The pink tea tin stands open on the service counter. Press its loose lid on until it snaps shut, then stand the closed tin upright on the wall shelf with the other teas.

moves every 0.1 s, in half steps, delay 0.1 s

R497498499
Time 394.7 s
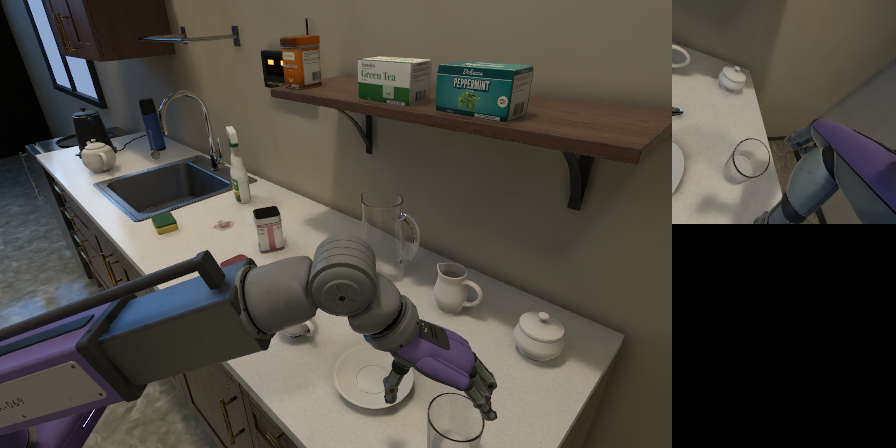C529 R524612335500600500600500497093t515490622i521603619m504605623r487605619l472601598e473571333

R489498509500496500500
R477498527500492500500
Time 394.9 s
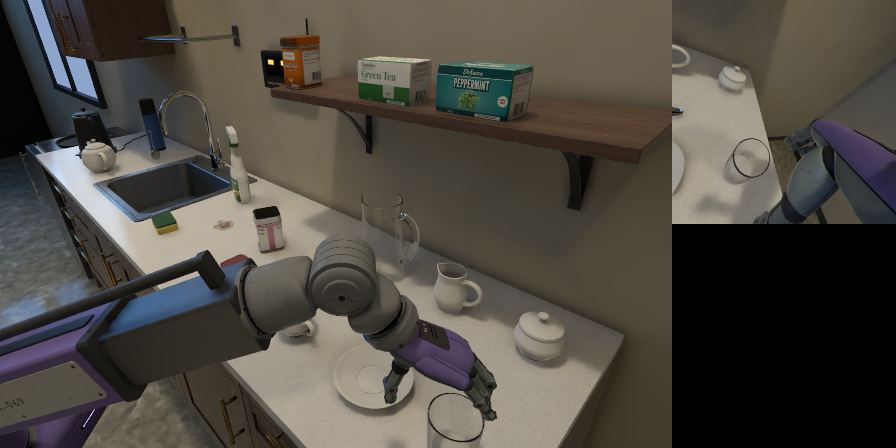C529 R524612335500600500600500497093t515490622i521603619m504605623r487605619l472601598e473571333

R460496552500486500500
R446496571500480500500
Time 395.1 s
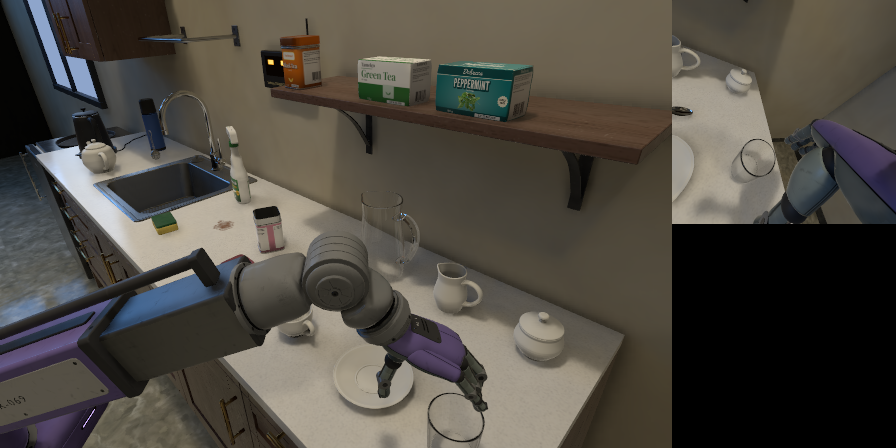C529 R522612339500600500600500500093t515490622i521603619m504605623r487605619l472602598e471571335

R435496583500476500500
R431496588500476500500
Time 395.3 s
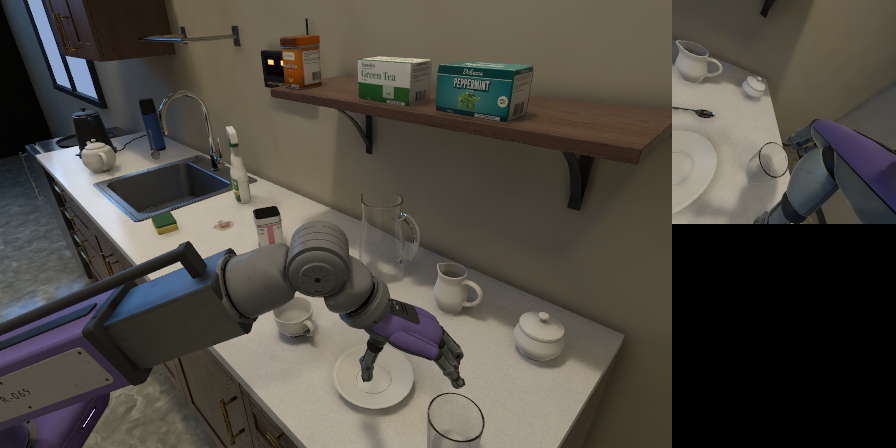C529 R514612349500600499599500511093t515490622i521603619m504605623r487605619l472602598e463571343

R432496590503476501500
R434496589503474501500
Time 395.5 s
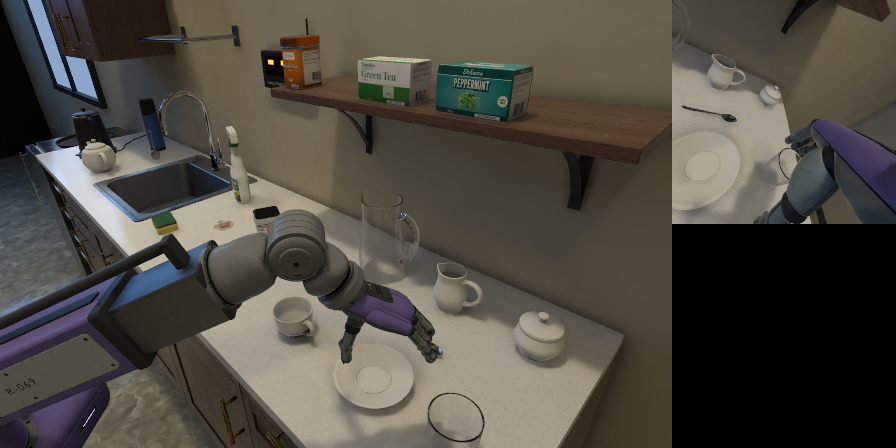C529 R507611359501600499598500519093t515490622i521603619m504605623r487605619l472602598e457571349

R433496587501476502500
R432496590501476502500
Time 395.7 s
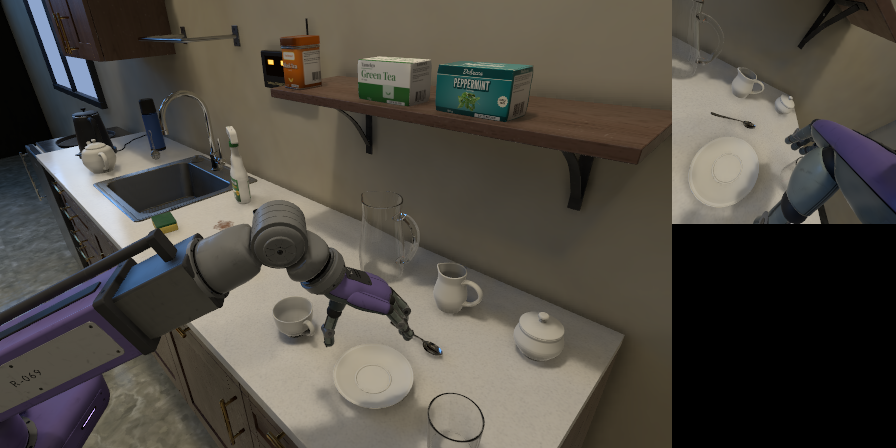C529 R502611366501600500597499526093t515490622i521603619m504605623r487605619l472602598e454571351

R432496590501478502500
R431498588501480502500
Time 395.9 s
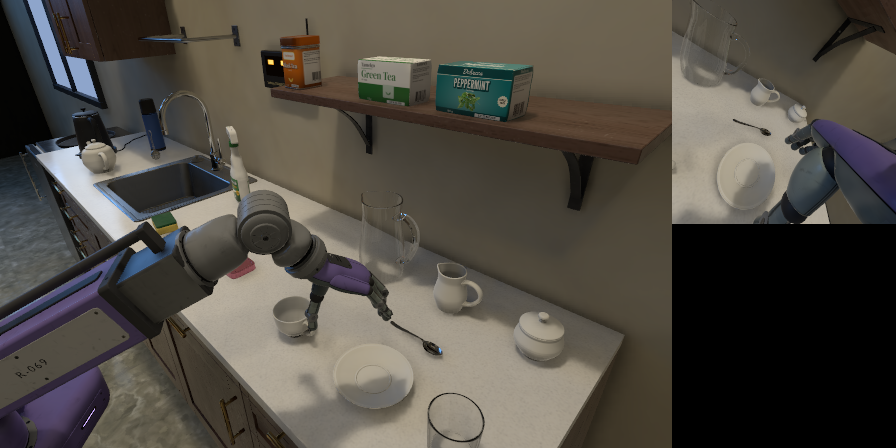C529 R493611378500600499593500536093t515490622i521603619m504605623r487605619l472602598e446572361

R430498589501480502500
R431498591503482501500
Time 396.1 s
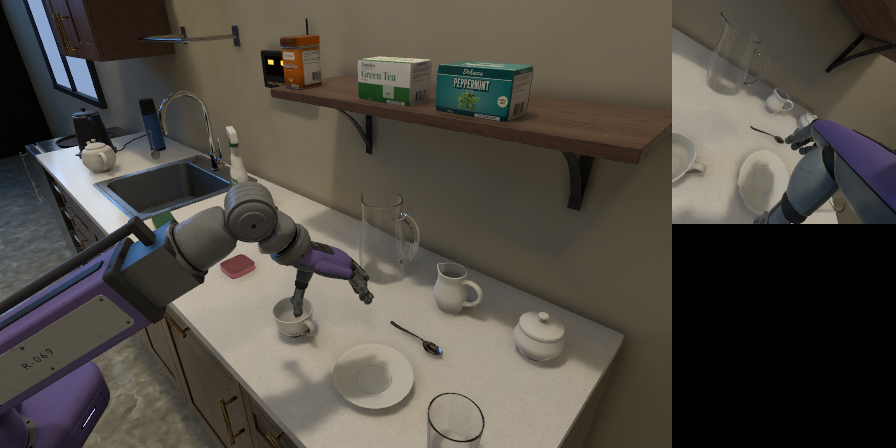C529 R486611388500600499591500542093t515490622i521603619m504605623r487605619l472602598e441572367

R432498590503484501500
R433500587501486502500
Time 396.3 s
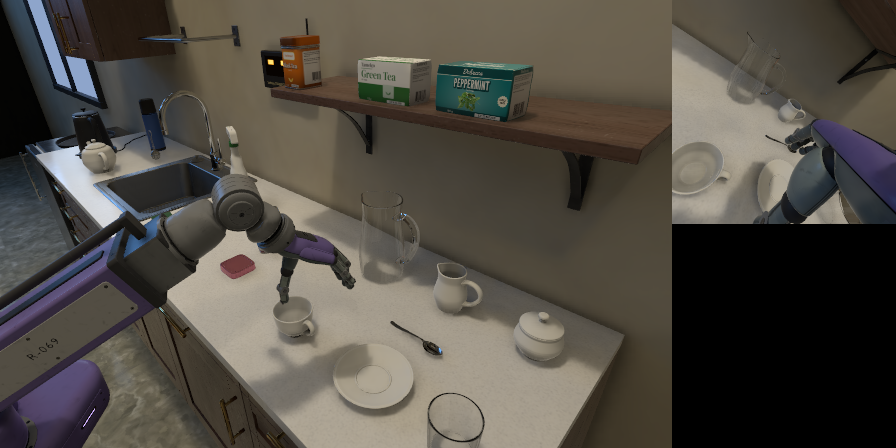C529 R481611395501600499589500546093t515490622i521603619m504605623r487605619l472602598e438572370

R431500588501486502500
R430502587501488502500
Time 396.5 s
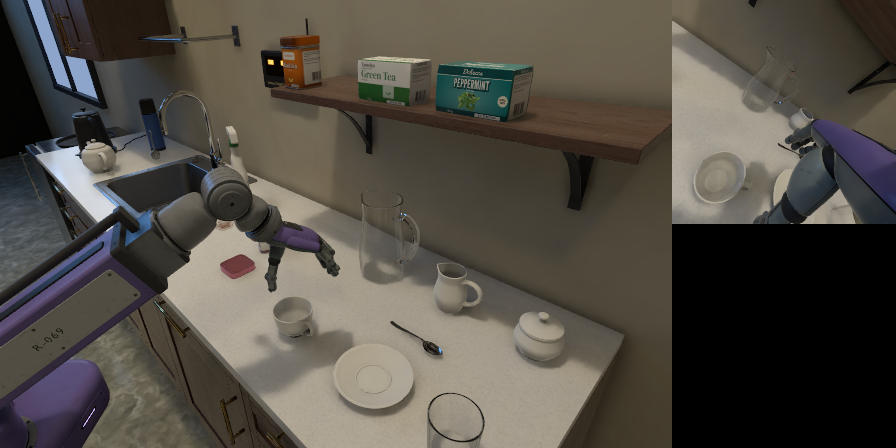C529 R474611405500600499586500550093t515490622i521603619m504605623r487605619l472602598e433572377

R430502587503490501500
R430502587503492501500
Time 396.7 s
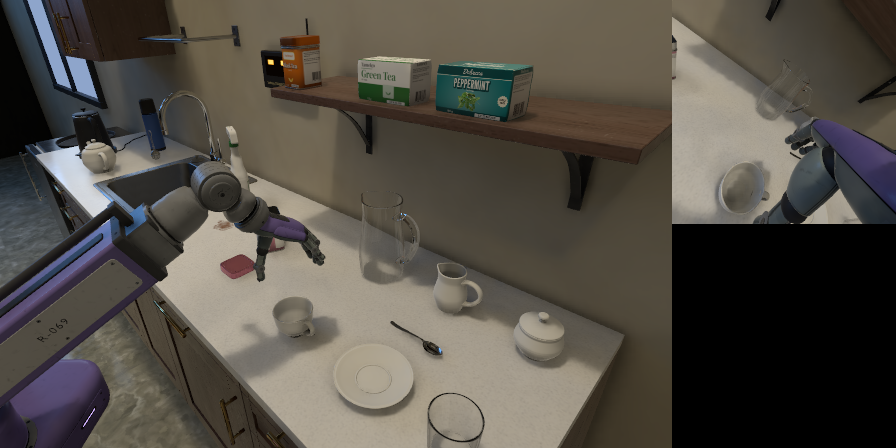C529 R467612414500600499584500554093t515490622i521603619m504605623r487605619l472602598e427573384

R431502588501492502500
R431502588501494502500
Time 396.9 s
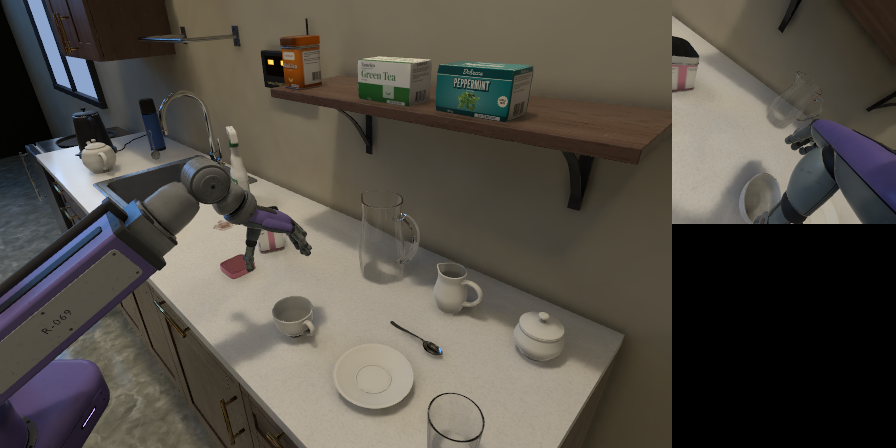C529 R460612424500600500583500556093t515490622i521603619m504605623r487605619l472602598e422573390

R432504586501496502500
R430504587503496501500
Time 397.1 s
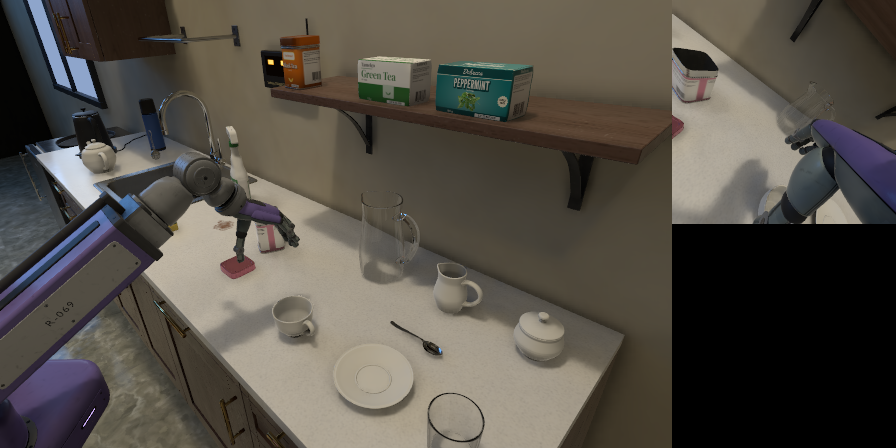C529 R451613436500600499581500558093t515490622i521603619m504605623r487605619l472602598e414574401

R432504586503494501500
R430504587501494502500
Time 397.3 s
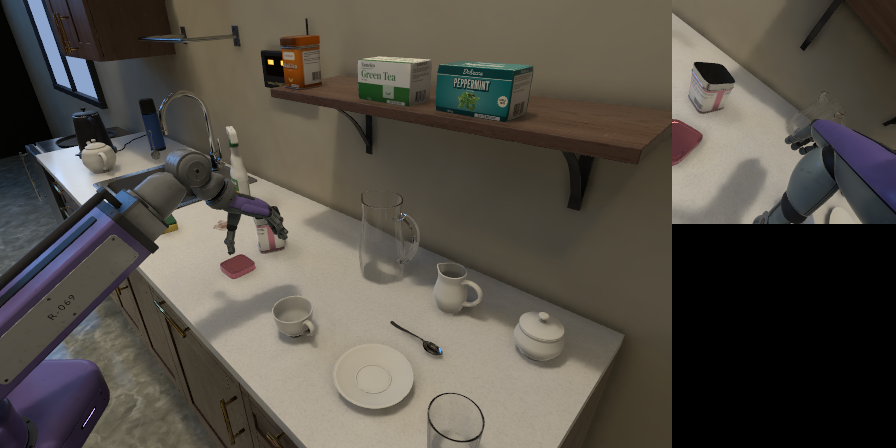C529 R444613445500600500580500560093t515490622i521603619m504605623r487605619l472602598e408574409

R430506587501494502500
R434508585500494500500
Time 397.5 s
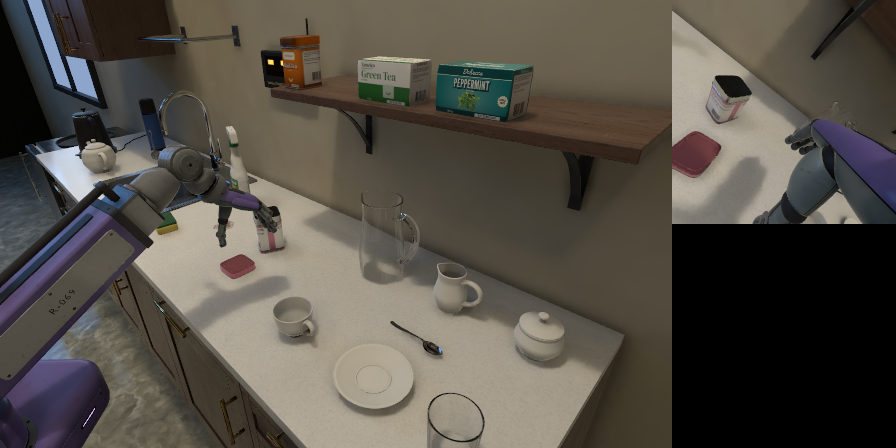C529 R436614455500600499579500561093t515490622i521603619m504605623r487605619l472602598e403574416

R439514581502492499500
R441518575503490501500
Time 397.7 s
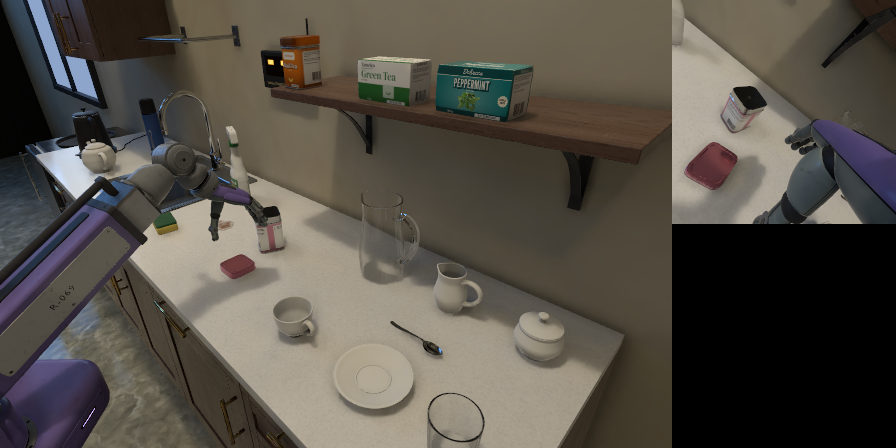C529 R430616464501600499578500563093t515490622i521603619m504605623r487605619l472602598e398575424

R454516557501490502500
R469514540501492502500
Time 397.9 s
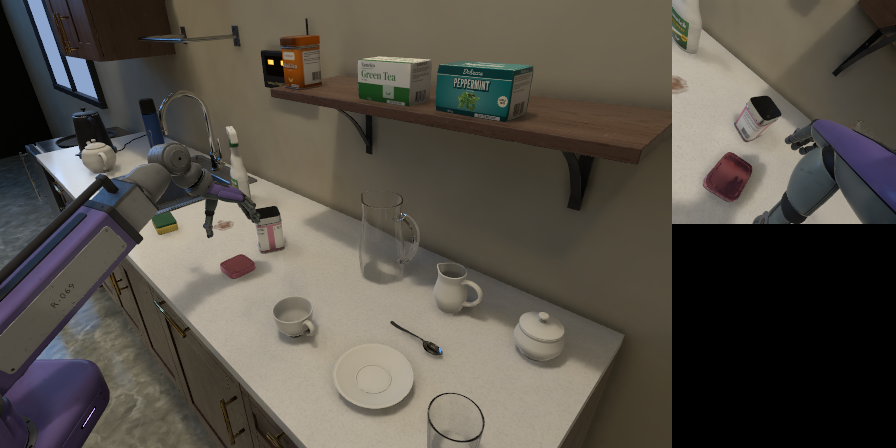C529 R425617469501600499576500565093t515490622i521603619m504605623r487605619l472602598e396576427

R484508523
R493502507
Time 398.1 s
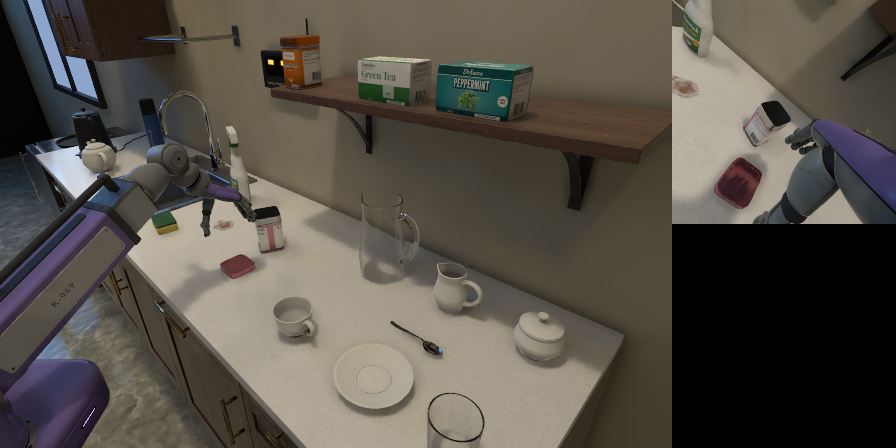C529 R422619474500600499574500567093t515490622i521603619m504605623r487605619l472602598e394578431

hold
hold
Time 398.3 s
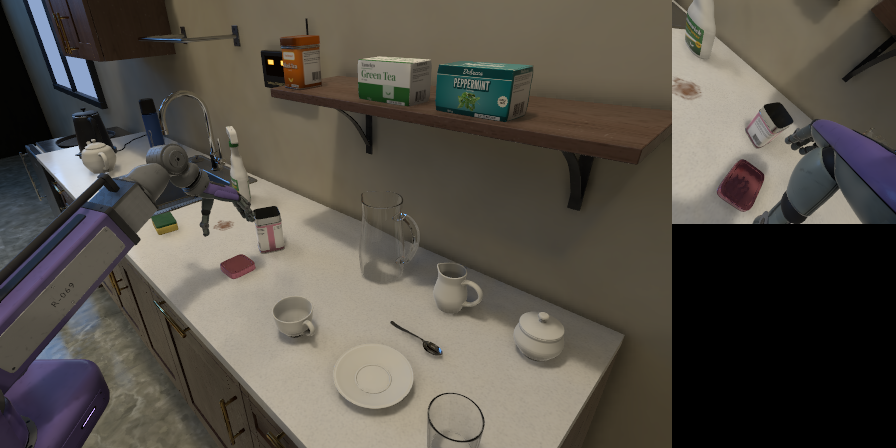C529 R422619474500600500574500567093t515490622i521603619m504605623r487605619l472602598e394578431

hold
hold
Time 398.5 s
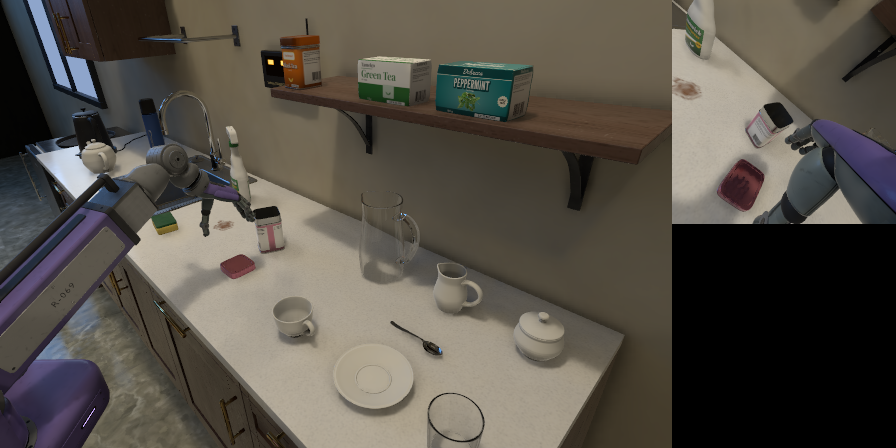C529 R422619474500600500574500567093t515490622i521603619m504605623r487605619l472602598e394578431

hold
R501496497
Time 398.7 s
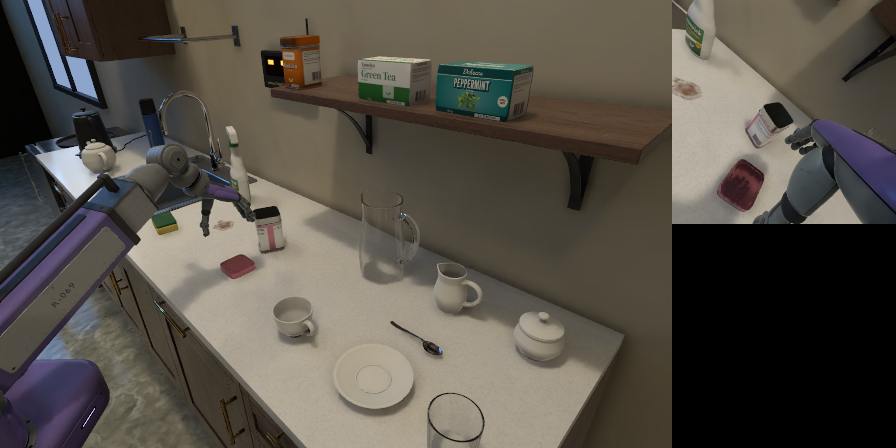C529 R422619474500600500574500567093t515490622i521603619m504605623r487605619l472602598e394578431

R502496496
hold
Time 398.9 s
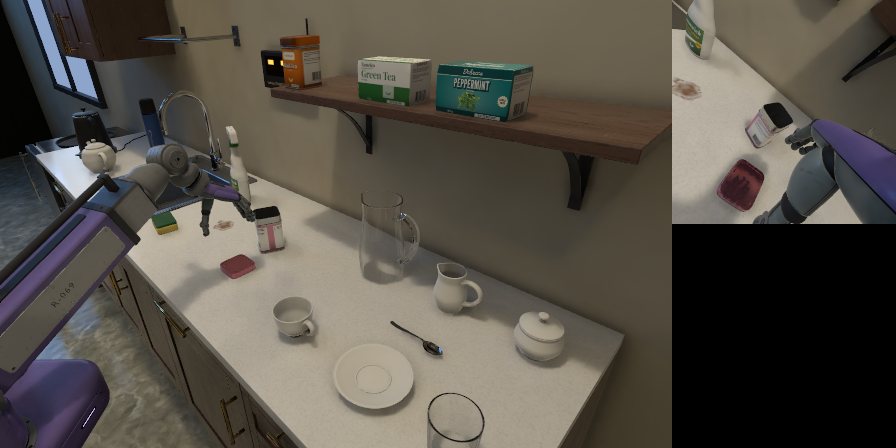C529 R422619474500600500574500567093t515490622i521603619m504605623r487605619l472602598e394578431

hold
R499502498
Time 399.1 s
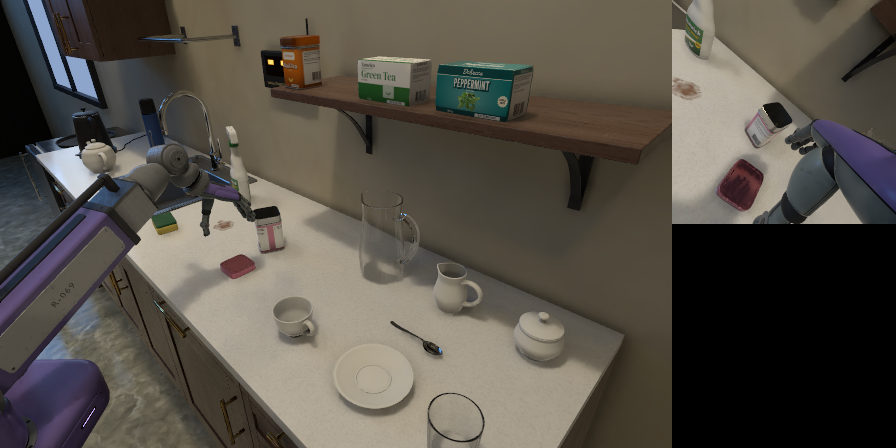C529 R422619474500600500574500567093t515490622i521603619m504605623r487605619l472602598e394578431

R500520500
R499540503
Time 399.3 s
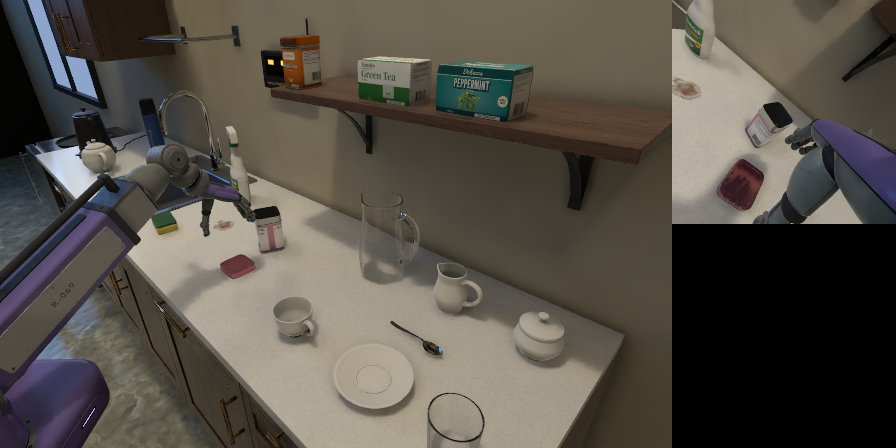C529 R422620474500600500574500567093t515490622i521603619m504605623r487605619l472602598e394579431

R501556504
R502562506
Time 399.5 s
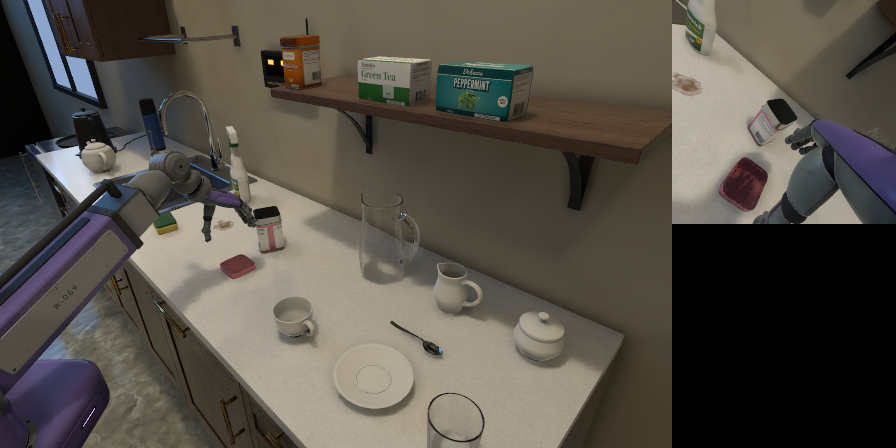C529 R422624474500600500574500567093t515490622i521603619m504605623r487605619l472602598e394581431

R502566506500498500500
R500566507
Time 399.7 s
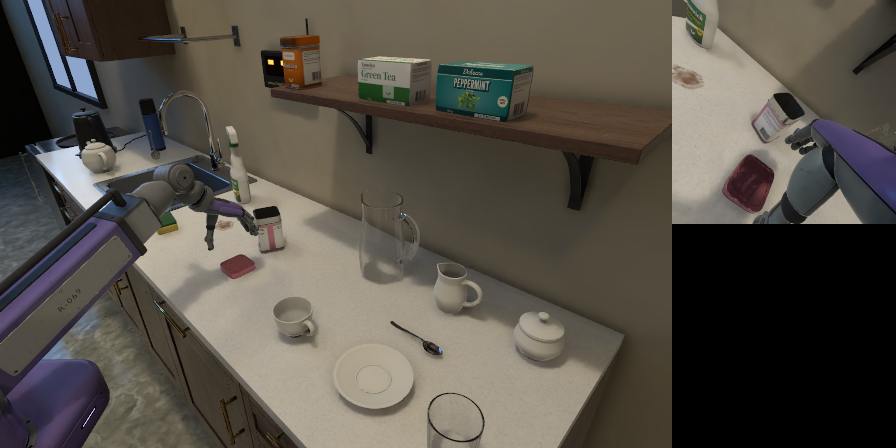C529 R423633475500600500574500568093t515490622i521603619m504605623r487605619l472602598e394590432

R499562506
R501556504
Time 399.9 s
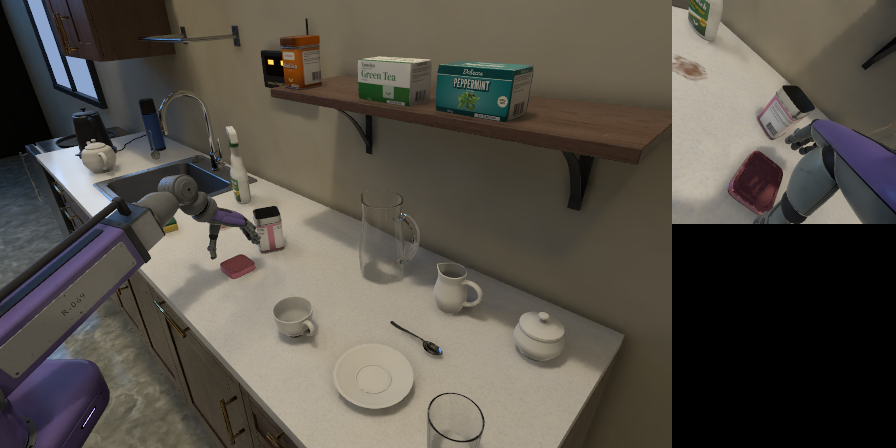C529 R422640476500600499573501568093t515490622i521603619m504605623r487605619l472602598e394596433

R501546502
R500540500t500502500i500499501m500498500r500498500l500499501
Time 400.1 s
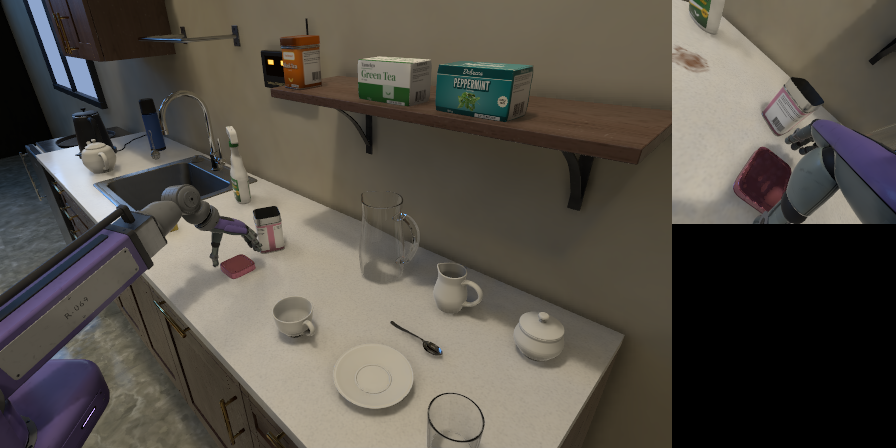C529 R423646477500600499573500568093t515490622i521603619m504605623r487605619l472602598e394600433

R499534498t500505500i500496501m500495500r500495500l500497502
R501530497t500508500i500492502m500492500r500492500l500494503
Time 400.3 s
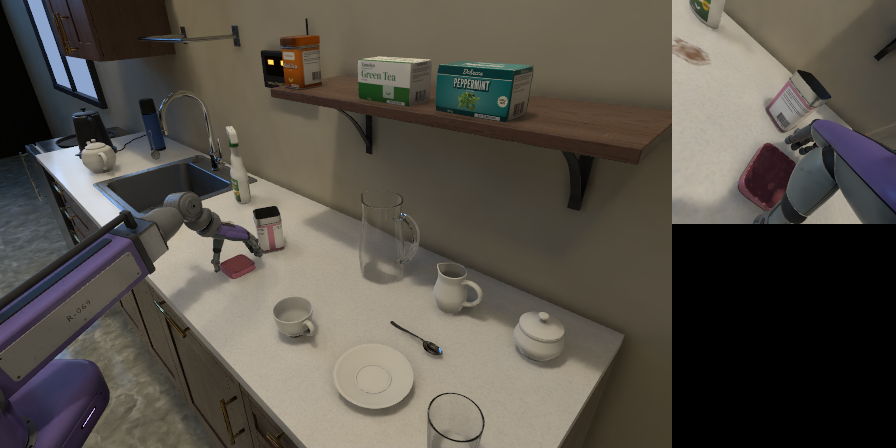C529 R423649477500600499573500568093t515491622i521603619m504604623r488604620l472601599e394602433

R501518497t500510500i500491503m500490500r500490500l500493504
Rt500511500m500489500r500490500l501492504
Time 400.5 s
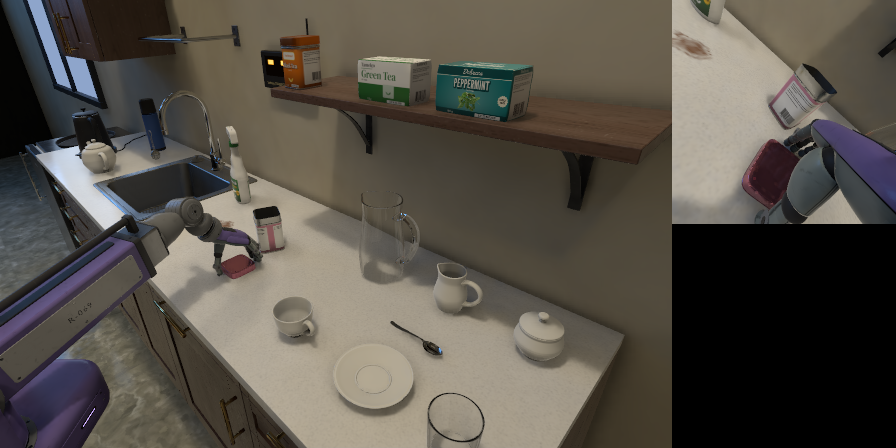C529 R423652477500600499573500568087t515497622i521598621m504599623r488599620l472597601e394604433

Rt500510500i500494502m500489500r500490500l501493503
Rt500501500i500501500m500501500r500497500l500497501
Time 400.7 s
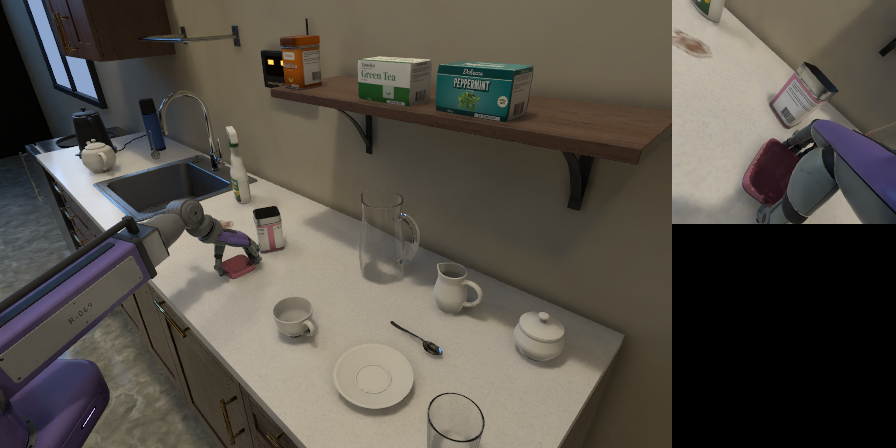C529 R423652477500600500573500568079t515500622i521595622m504593623r488591620l472591604e394605433

Rt500515500i500495501m500497500
Rt501531498i499487502m500493500r500498500
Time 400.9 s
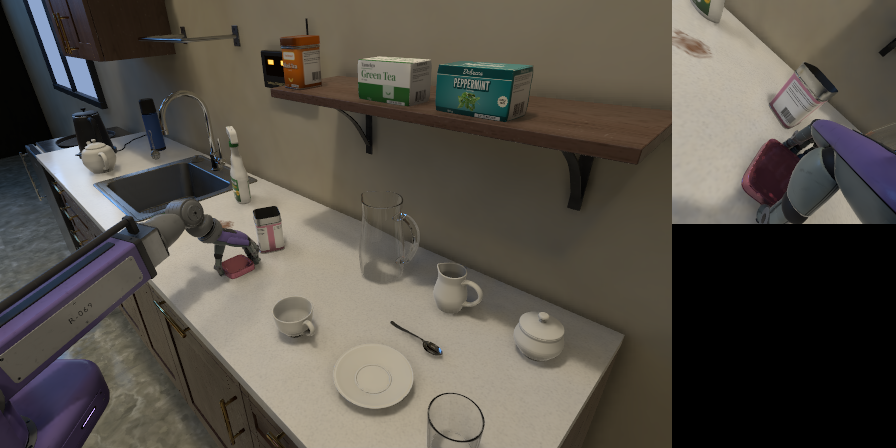C529 R423652477500600500573500568079t515501622i521595622m504594623r487591620l472590604e394605433

Rt502541494i499480502m500488500r500496500
Rt502539494r500495500
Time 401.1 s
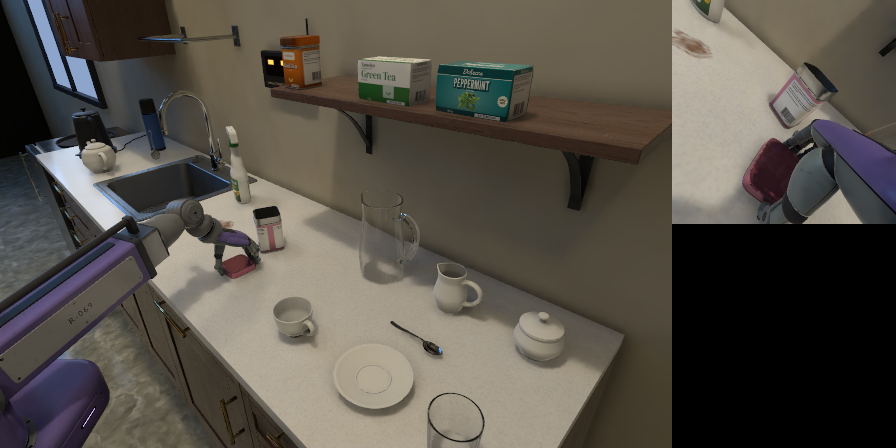C529 R423652477500600500573500568076t515503622i521594622m504594623r487592619l472591604e394605433

Rt502540493i500478502m501486499r501494500l500498501
hold
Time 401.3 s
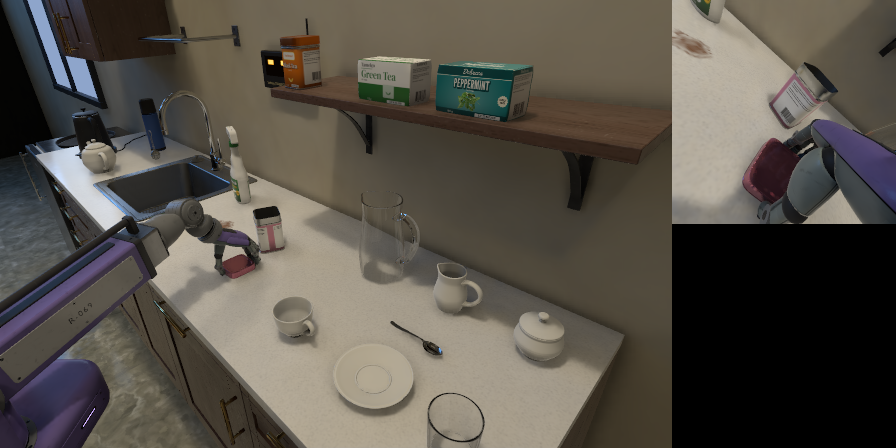C529 R423652477500600500573500568076t516503622i521594622m504594623r487591619l472590604e394605433

R501496497t501540493
R499480498m500486499r500494500
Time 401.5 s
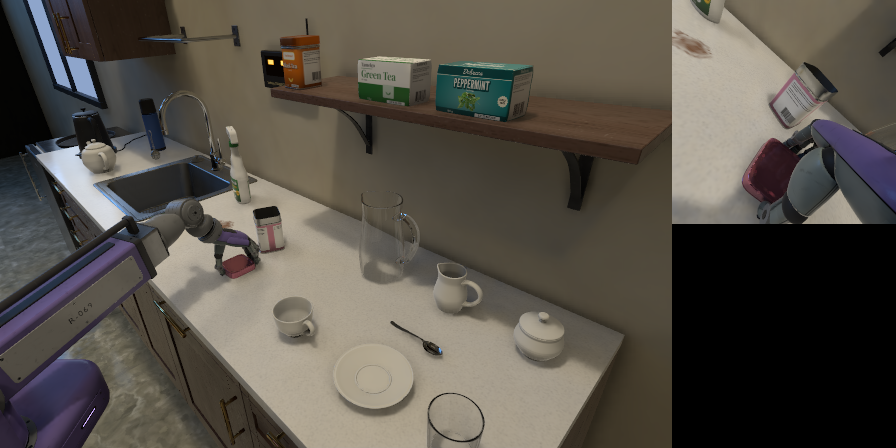C529 R423652477500600500573500568076t516503623i521594622m504593623r488591619l472589604e394605432

R499460498500502500500
R497442499500510500500
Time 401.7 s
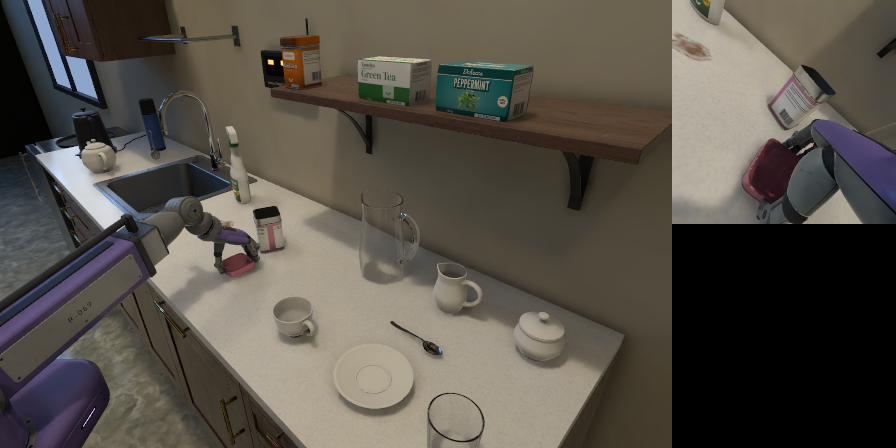C529 R422650477500600500573500568076t516502623i521593622m504593623r488591619l472588604e394604432

R496432501500518500500
R492420503500528500500t501541492r501493501
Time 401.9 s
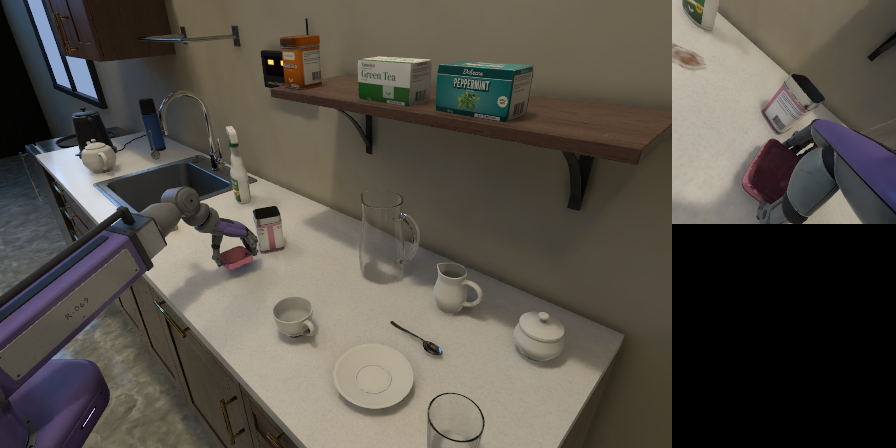C529 R422641477500600500578500563076t516502623i521593622m504593623r487591619l472588605e392596434

R491410508500536500500
R500410519500536500500
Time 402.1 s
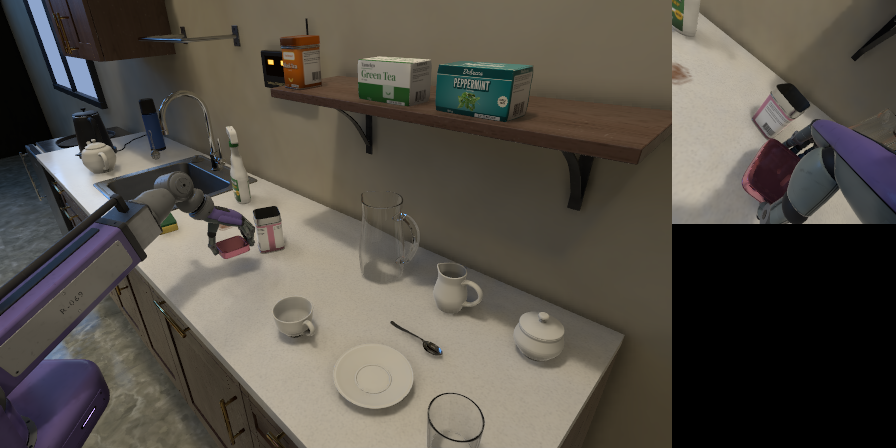C529 R421632478500600500585500552076t516502623i521593622m504593623r488591620l472588605e390589437

R512414533500532500500r500495500
R526424547500524500500
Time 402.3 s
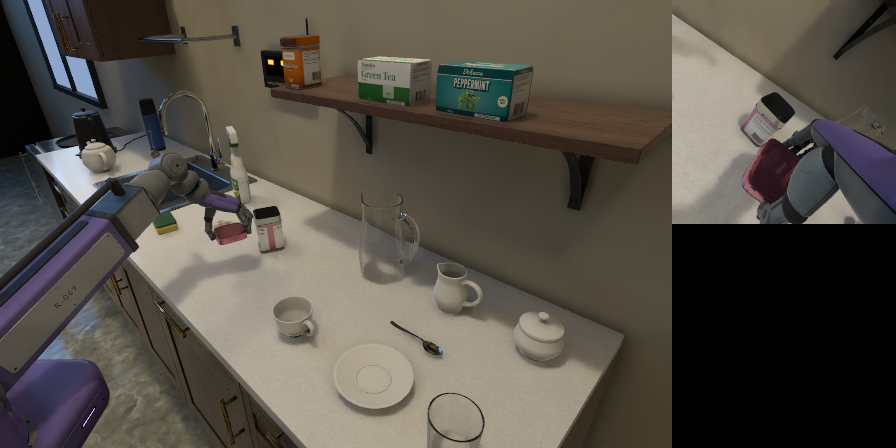C529 R422623481500600500591500541076t516503623i521594622m504593623r488591620l472588605e390581444

R537438557500516500500
R548456562500512500500
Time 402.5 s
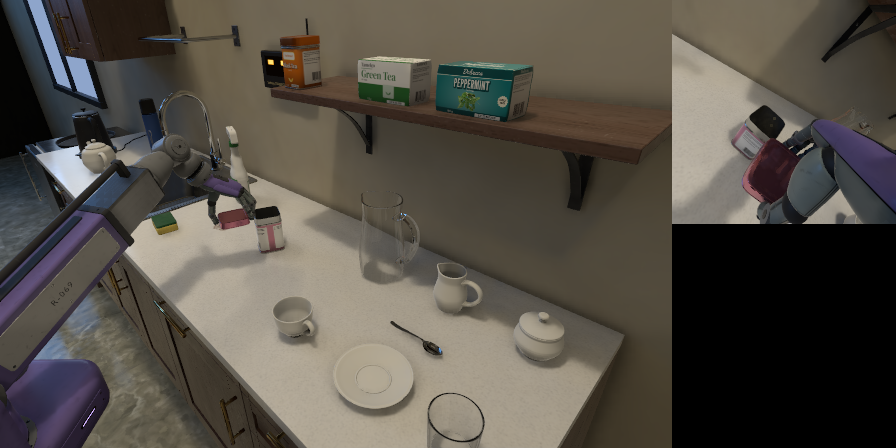C529 R426616487500600500593500536076t516503623i521594622m504593623r487591619l472588605e393574451

R556472564500508500500
R557488561502506499500t500540492r501494500
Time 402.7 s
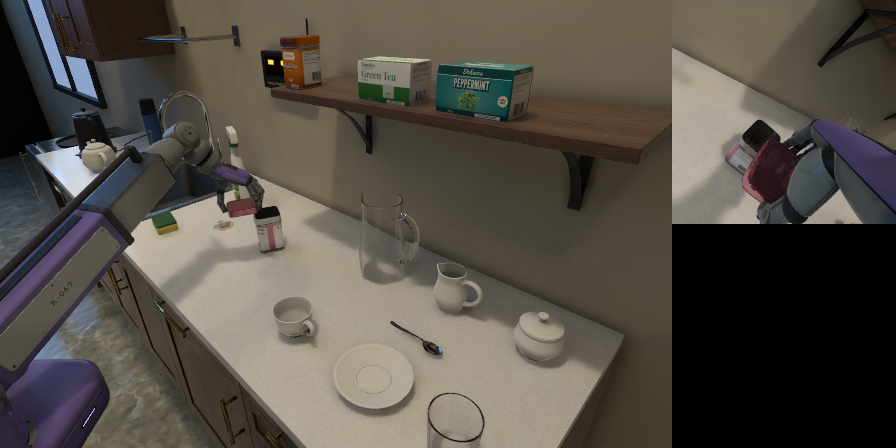C529 R430613492499600500595501533076t516503623i521594622m504593623r487591619l472588605e395572456

R555498555
R545502542
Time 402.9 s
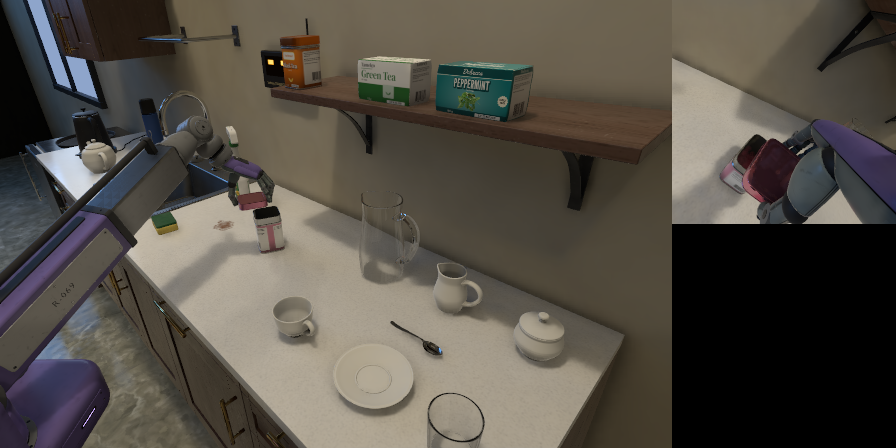C529 R438613500500600500595500531076t515503623i521594622m504593623r488591619l472588605e403571466

R531502530
R513500513
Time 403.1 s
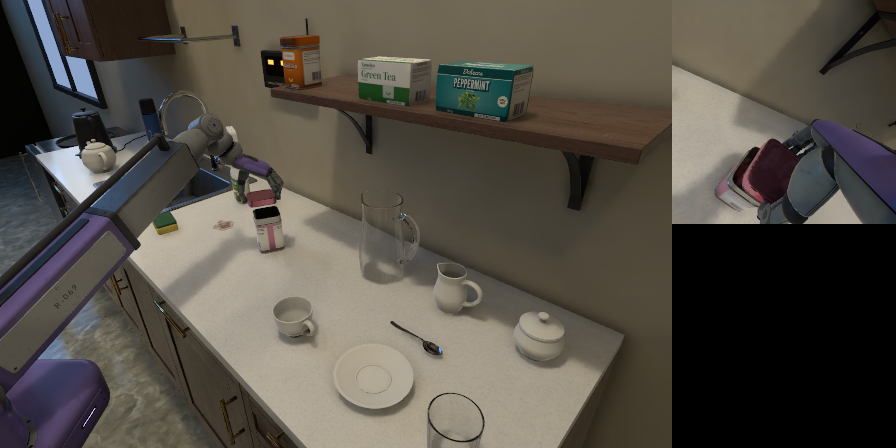C529 R441613504500600500595501531076t515503623i521594622m504593623r488591619l472588605e407571469

R504498502
hold
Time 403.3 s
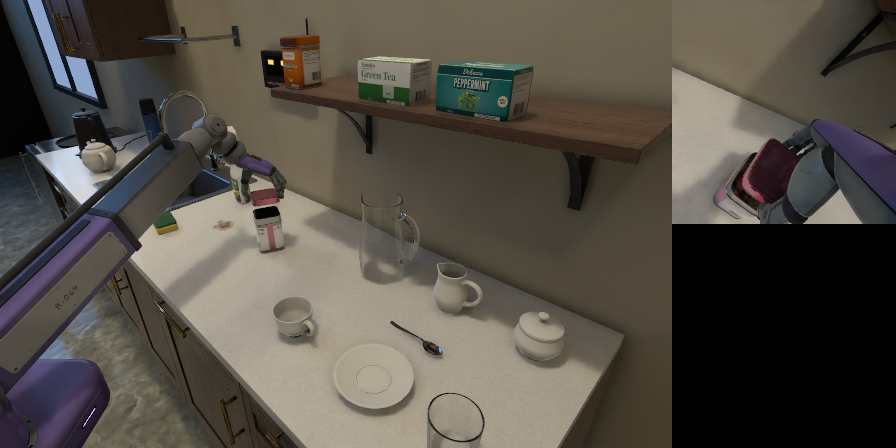C529 R442613504500600500595500531076t515503623i521594622m504593623r488591619l472588605e407571470

R501498497500502500500
hold
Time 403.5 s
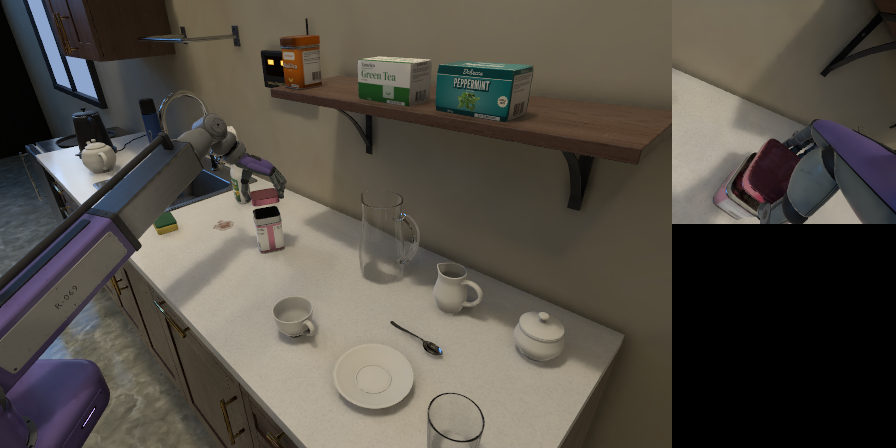C529 R442613504500600500595500531076t515503623i521594622m504593623r488591619l472588605e407571470

R499498498
hold
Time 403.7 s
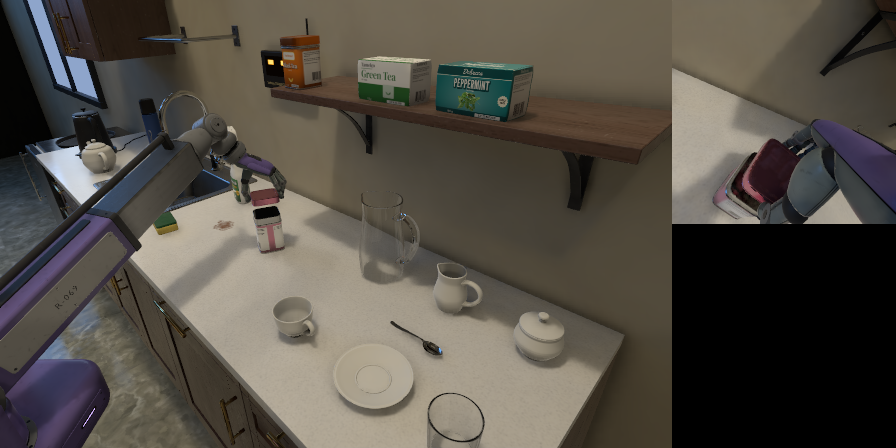C529 R442613504500600500595500530076t515503623i521594622m504593623r488591619l472588605e407571470

hold
hold
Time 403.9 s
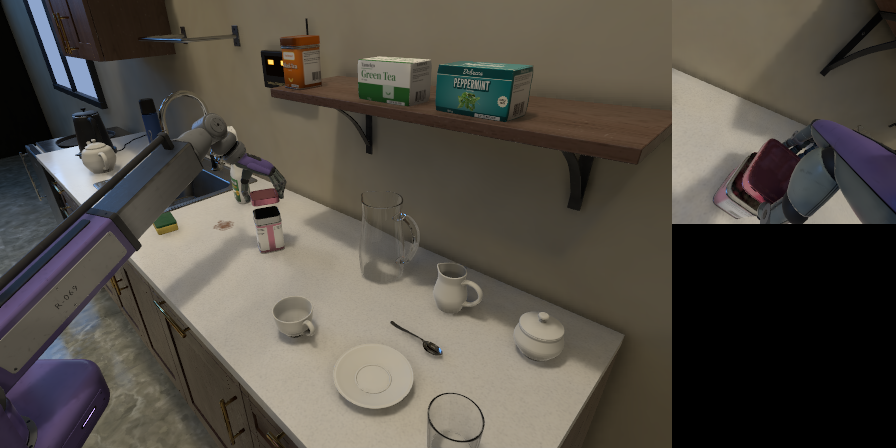C529 R442613504500600500595500530076t515503623i521594622m504593623r488591619l472588605e407571470

R500512500502498499500
R498528501503498501500
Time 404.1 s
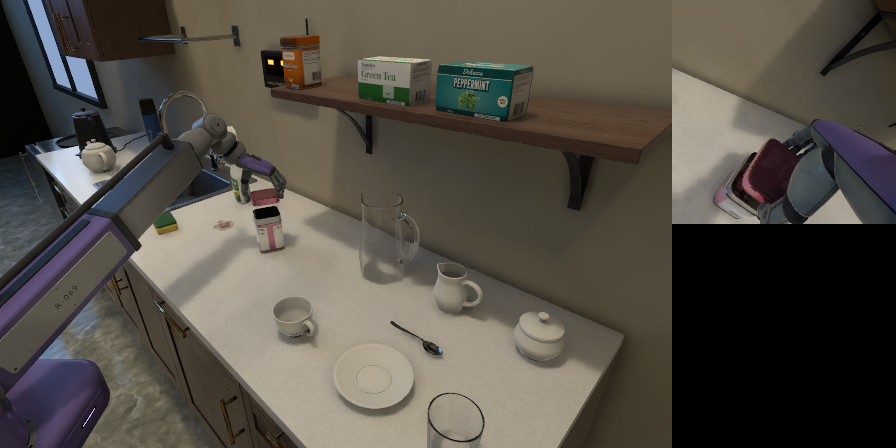C529 R442614504500600500595500530076t515503623i521594622m504593623r488591619l472588605e407571470

R498534501
R498530501503500501500
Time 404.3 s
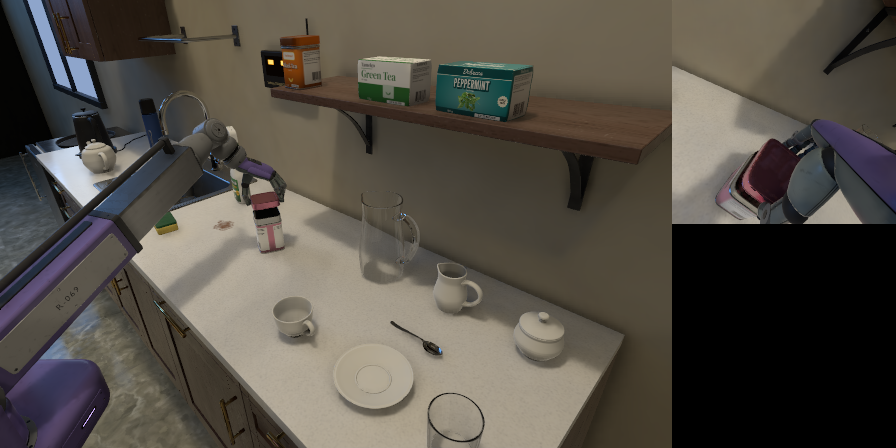C529 R442617505500600501595500531076t515503623i521594622m504593623r488591619l472588605e407574470

R499522498503500501500
R499520498
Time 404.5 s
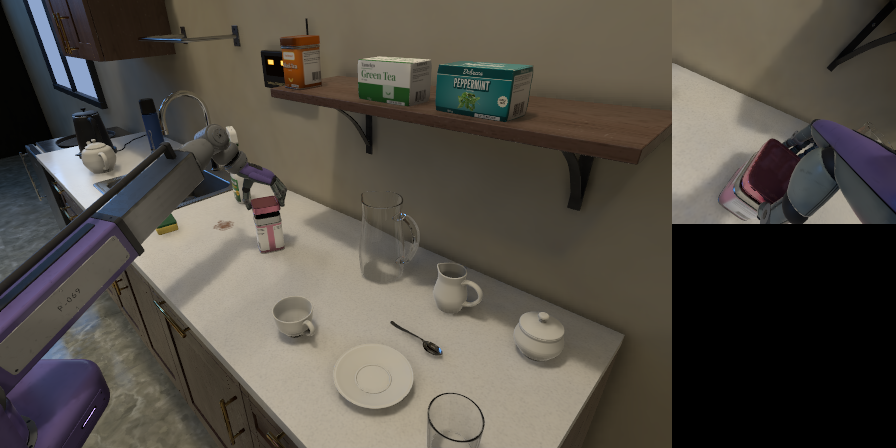C529 R441621505499600502595500531076t515503623i521594622m504593623r488591619l472588605e407578469

R499520498
R499520498t499540492i499480501r500493501
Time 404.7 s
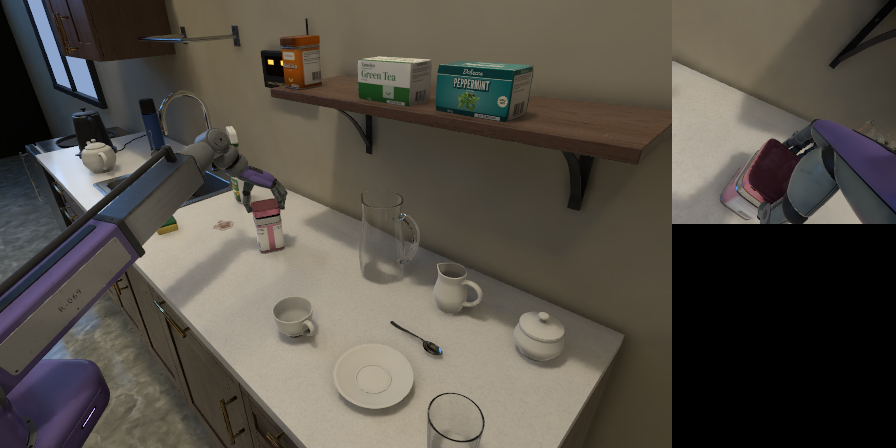C529 R441623505499600502595500531076t515503623i521594622m504593623r488591619l472588605e407580469

R501520497
R501520497
